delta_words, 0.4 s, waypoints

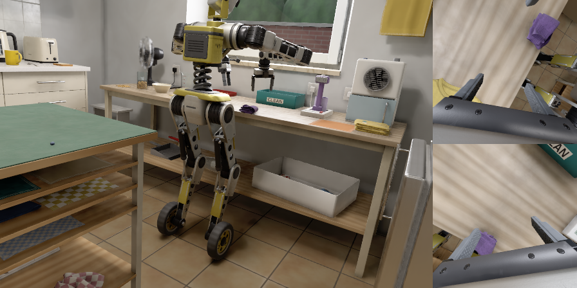R 299 207 2014, 5 99 15, 97 -8 24, 109. L 84 200 2069, 20 97 -13, -31 -6 -95, 88. Base. Camera 1121, 2 28 96, 100 -8 0

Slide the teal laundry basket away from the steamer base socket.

R right 59 up 12 away 97 tipaway 10 cw 24 tipright 2
